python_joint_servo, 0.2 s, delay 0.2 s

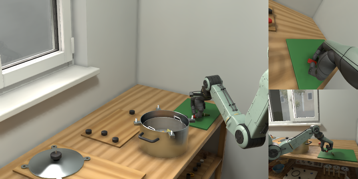R joints 25 14 100 -5 -77 7, 617 -248 811, 1 0 -100, 84 -54 1, 3, tips 23 38 129, 25 68 130, 8 53 80, -13 49 71. Torso joints 604. Base. Camera -448 1210 1662, 67 -64 -37, -68 -73 2
arm.servo_j([0.437, 0.253, 1.741, -0.082, -1.346, 0.126])
arm.gripper.move(0.003)
arm.move_thumb(0.023, 0.038, 0.129)
arm.move_index(0.025, 0.068, 0.130)
arm.move_middle(0.008, 0.053, 0.080)
arm.move_ring(-0.013, 0.049, 0.071)
torso.move(0.604)
base.move(0.000, 0.000, 0.000)

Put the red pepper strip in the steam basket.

arm.servo_j([0.338, 0.286, 1.961, -0.116, -1.613, 0.148])
arm.gripper.move(0.000)
arm.move_thumb(0.024, 0.045, 0.126)
arm.move_index(0.026, 0.062, 0.127)
arm.move_middle(0.008, 0.054, 0.077)
arm.move_ring(-0.013, 0.050, 0.068)
